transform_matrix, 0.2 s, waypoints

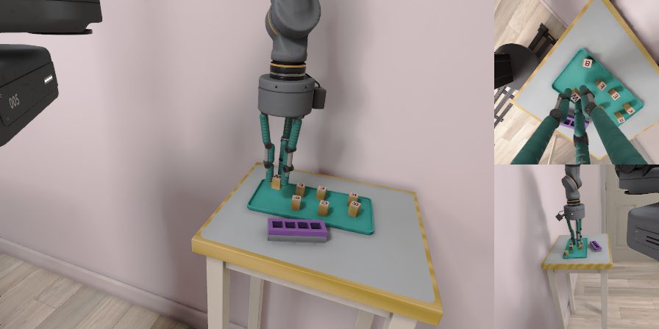R 537 111 68, 1 0 -100, 65 76 1, 21. Base. Camera 311 -416 361, 26 86 -43, 96 -27 4
matrix: -0.757 0.653 0.009 0.537 0.653 0.757 0.002 0.111 -0.006 0.007 -1.000 0.068; gripper: 0.021
base: 0.000 0.000 0.000

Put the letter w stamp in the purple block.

matrix: -0.820 0.572 -0.001 0.544 0.572 0.820 0.005 0.082 0.004 0.004 -1.000 0.079; gripper: 0.012
